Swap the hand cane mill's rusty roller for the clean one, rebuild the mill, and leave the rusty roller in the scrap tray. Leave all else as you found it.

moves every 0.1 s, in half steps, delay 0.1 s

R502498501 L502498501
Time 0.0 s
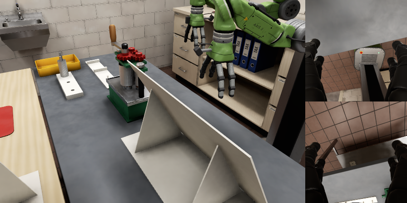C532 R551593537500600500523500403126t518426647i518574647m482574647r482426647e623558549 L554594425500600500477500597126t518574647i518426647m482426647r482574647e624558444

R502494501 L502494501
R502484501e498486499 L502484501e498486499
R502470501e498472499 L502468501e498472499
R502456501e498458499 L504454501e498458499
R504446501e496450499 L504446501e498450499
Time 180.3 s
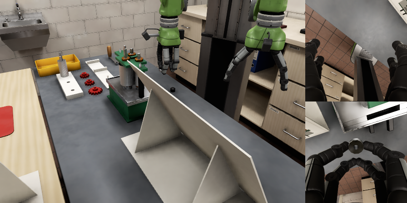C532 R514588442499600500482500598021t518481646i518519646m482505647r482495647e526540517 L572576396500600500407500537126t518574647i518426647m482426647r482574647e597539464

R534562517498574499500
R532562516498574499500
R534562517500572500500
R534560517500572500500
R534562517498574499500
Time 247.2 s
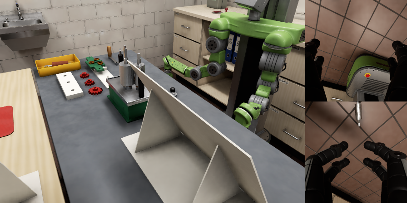C532 R528744698500600500403500523028t519478646i518522646m482522646r482478646e582685643 L601712458500600500421500561126t518574647i518426647m482426647r482574647e643676517

R502532500e500534500 L500534500e500534500
R500530500e500534500 L500530500e500534500
R500530500e500534500 L502530500e500534500
R502534500e500534500 L502534500e500536500
R502536500e500534500 L502536500e500534500
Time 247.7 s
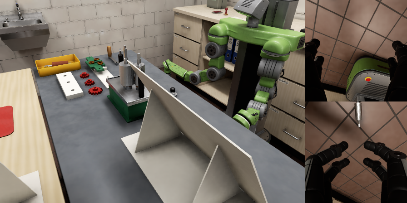C532 R528753698500600500403500523028t519478646i518522646m482522646r482478646e582694643 L601721458500600500421500561126t518574647i518426647m482426647r482574647e643685517

R500534498e500534500 L500534500e500532500
R500530500e500532500 L502532500e500532500
R502530500e500532500 L502532500e500532500
R502530500e500532500 L502532500e500532500
R500530500e500532500 L500530500e500532500
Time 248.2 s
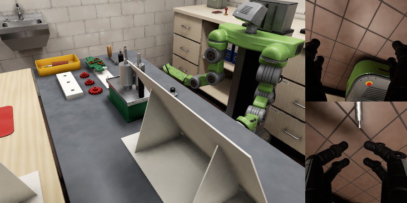C532 R529761698500600500403500523028t519478646i518522646m482522646r482478646e582701643 L601730458500600500421500561126t518574647i518426647m482426647r482574647e643692517

R500532500e500532500 L500530498e500532500
R500530500e500532500 L502530499e500532500
R502530500e500532500 L502532500e500532500
R502528500e500532500 L502530500e500532500
R502530500e500532500 L500530500e500532500
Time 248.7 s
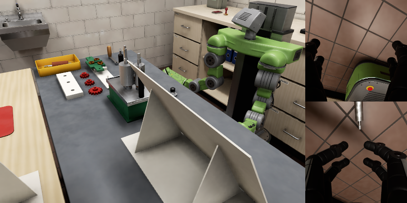C532 R529770698500600500403500523028t519478646i518522646m482522646r482478646e582710643 L601738458500600500421500561126t518574647i518426647m482426647r482574647e643701517

R500528500e500532500 L500530500e500530500
R500532500e500532500 L500532500e500532500
R500530500e500532500 L502530500e500532500
R500532498e500532500 L502532500e500534500
R500530500e500530500 L502530500e500532500
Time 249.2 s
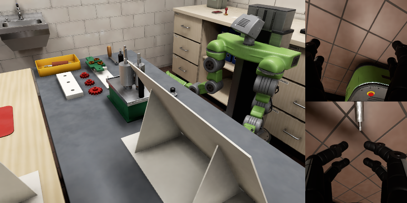C532 R529778698500600500403500523028t519478646i518522646m482522646r482478646e582718643 L601746458500600500421500561126t518574647i518426647m482426647r482574647e643709517

R502530500e500530500 L500530500e500530500
R502526500e500530500 L500528500e500528500
R500528500e500530500 L502530500e500530500
R500530500e500530500 L502530500e500530500
R500530500e500530500 L502530500e500530500
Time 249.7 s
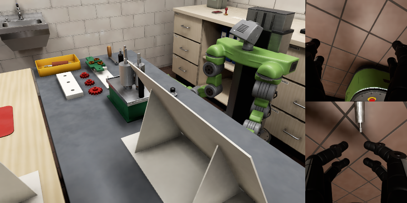C532 R529786698500600500403500523028t519478646i518522646m482522646r482478646e582726643 L601754458500600500421500561126t518574647i518426647m482426647r482574647e643717517

R502528500e500530500 L500528500e500530500
R500528500e500530500 L500528500e500530500
R500528500e500530500 L500530500e500530500
R500528500e500530500 L502530500e500530500
R502528500e500530500 L502528500e500530500
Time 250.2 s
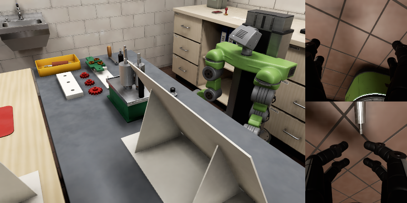C532 R529794698500600500403500523028t519478646i518522646m482522646r482478646e582734643 L601762458500600500421500561126t518574647i518426647m482426647r482574647e643725517

R502528500e500530500 L500528500e500530500
R500528500e500530500 L500528500e500530500
R500526500e500530500 L500528500e500528498
R500522500e498528501 L502524499e500526498
R500516500e498524501 L502516500e499520498
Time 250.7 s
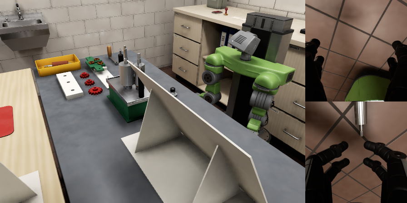C532 R529802698500600500403500523028t519478646i518522646m482522646r482478646e582742643 L601770458500600500421500561126t518574647i518426647m482426647r482574647e643733517

R500508500e498516501 L500508500e499512498
L500504500e500504500
hold
hold
hold
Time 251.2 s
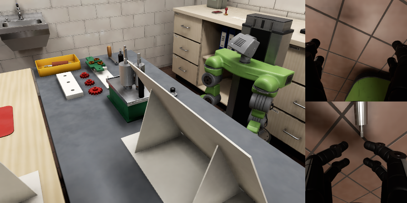C532 R529804698500600500403500523028t519478646i518522646m482522646r482478646e582745643 L601773458500600500421500561126t518574647i518426647m482426647r482574647e643736517

hold
R495518503
R490540506500498500500
R485560509500496500500
R483566510500494500500
R487558509
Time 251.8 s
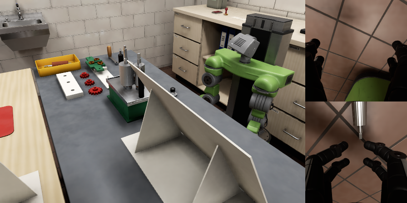C532 R526814700501600500402501521028t519478646i518522646m482522646r482478646e579748646 L601773458500600500421500561126t518574647i518426647m482426647r482574647e643736517

R490542508501496502500
R495522505501498502500
hold
hold
hold
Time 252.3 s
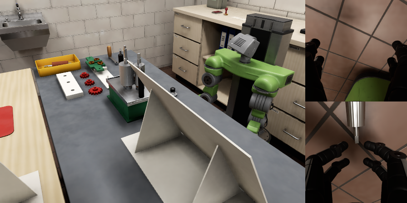C532 R524821701500600500402501519028t519478646i518522646m482522646r482478646e578749647 L601773458500600500421500561126t518574647i518426647m482426647r482574647e643736517

R500500500
hold
R500512502i500499500m500499500r500501500
R501536506500498500500t500509497i500488496m500487496r500512496
R501552506t500502500i500498500m500498500r500502500
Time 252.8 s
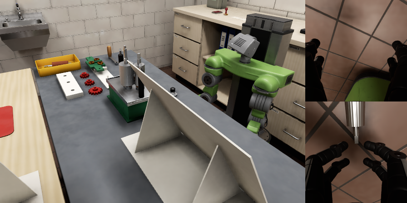C532 R524825702500600500402500519024t519480646i518520646m482520646r482480646e578749648 L601773458500600500421500561126t518574647i518426647m482426647r482574647e643736517

R500556502t500506498i500491497m500491497r500509497
R500540500t500515494i500478491m500478491r500522491
R500518500t500502499i500496499m500496499r500504499
R500502500501500502500t500494503i500508504m500508504r500492504
Rt500492504i500512505r500488505
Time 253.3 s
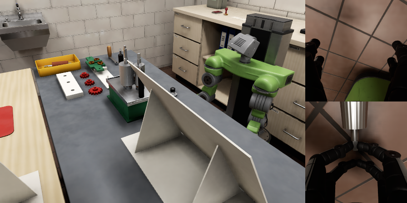C532 R524833702500600500402500518006t519488644i518510643m482507643r482493642e576750650 L601773458500600500421500561126t518574647i518426647m482426647r482574647e643736517

Ri500511504m500509503
Rt500504501i500497501m500496501r500503501
Rt500506500m500495500
Rt500507499i500492499m500494500
Rt500507499i500493499m500494499r500506499
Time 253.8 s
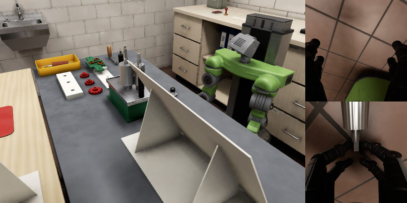C532 R524834702500600500402500518013t519486647i518515647m482513647r482486647e577751649 L601773458500600500421500561126t518574647i518426647m482426647r482574647e643736517

Rt500506500i500493500m500494500r500506500
Rt499500500i500494500m500495500
Ri500499499m500495500r500505500
Rt500508496i500489495m500492496r500508496
Rt500522490i500473485m500476486r500524486
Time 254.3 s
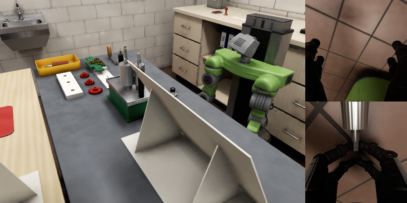C532 R524834702500600500402500518007t518488647i518511648m482507647r482493647e577751649 L601773458500600500421500561126t518574647i518426647m482426647r482574647e643736517

Rt500531482i500459472m500463472r500537472
Rt500533479i500455466m500460468r500540468
hold
Rt500531480
Rm500462469
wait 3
